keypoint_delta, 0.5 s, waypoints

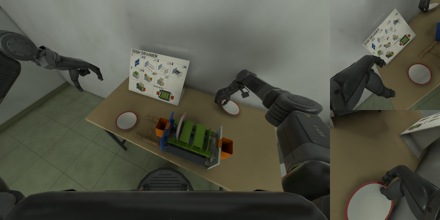R 395 593 483, 31 95 -5, -94 31 17, 4, tips 15 37 123, 24 56 124, 6 56 124, -10 40 60, -21 39 55. L -342 335 399, 0 100 0, -57 0 -82, 84, tips 15 3 125, 23 -96 126, 7 -96 125, -10 -40 66, -21 -39 60. Base. Head 0 52. Camera 627, 0 81 59, 100 0 0

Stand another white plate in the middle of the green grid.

R532440504463513497471505502t502513496i499495499m500495498r499501496l500501497 L500500499497500497502500505t500500500i500500500r500500499l501500500 B500500500 E500499
